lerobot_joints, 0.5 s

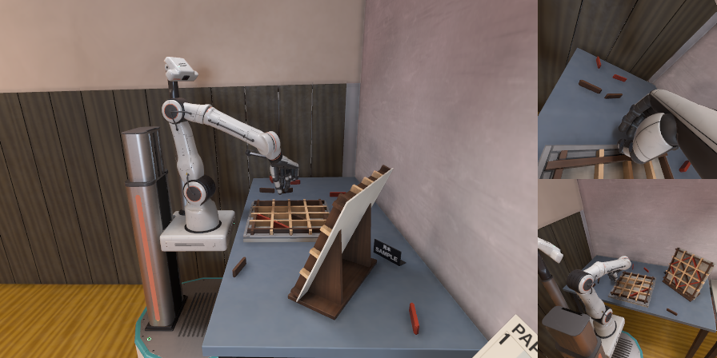R joints 11 -17 132 26 71 -114, 431 82 86, 4 6 -100, 47 88 7, 13, tips 21 49 177, 34 83 178, 9 83 178, -14 57 94, -31 55 84. Torso joints 350. Base. Camera 428 -1278 554, -4 96 -29, 100 3 -3
{"j1.pos": 10.8, "j2.pos": -17.3, "j3.pos": 131.7, "j4.pos": 26.4, "j5.pos": 70.7, "j6.pos": -114.1, "grip.pos": 9, "thumb_x.pos": 21.0, "thumb_y.pos": 49.2, "thumb_z.pos": 176.6, "index_x.pos": 34.0, "index_y.pos": 83.3, "index_z.pos": 178.0, "middle_x.pos": 9.0, "middle_y.pos": 83.3, "middle_z.pos": 177.6, "ring_x.pos": -13.8, "ring_y.pos": 57.1, "ring_z.pos": 93.6, "little_x.pos": -30.6, "little_y.pos": 55.1, "little_z.pos": 84.4, "t1.pos": 350.0, "forward.pos": 0.0, "left.pos": 0.0, "turn_left.pos": 0.0}

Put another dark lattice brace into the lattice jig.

{"j1.pos": -9.0, "j2.pos": -21.2, "j3.pos": 134.8, "j4.pos": 28.4, "j5.pos": 64.1, "j6.pos": -103.7, "grip.pos": 9, "thumb_x.pos": 21.2, "thumb_y.pos": 49.5, "thumb_z.pos": 176.6, "index_x.pos": 34.0, "index_y.pos": 83.4, "index_z.pos": 178.0, "middle_x.pos": 9.0, "middle_y.pos": 83.4, "middle_z.pos": 177.5, "ring_x.pos": -13.9, "ring_y.pos": 57.2, "ring_z.pos": 93.6, "little_x.pos": -30.4, "little_y.pos": 55.0, "little_z.pos": 84.4, "t1.pos": 350.1, "forward.pos": 0.0, "left.pos": 0.0, "turn_left.pos": 0.0}
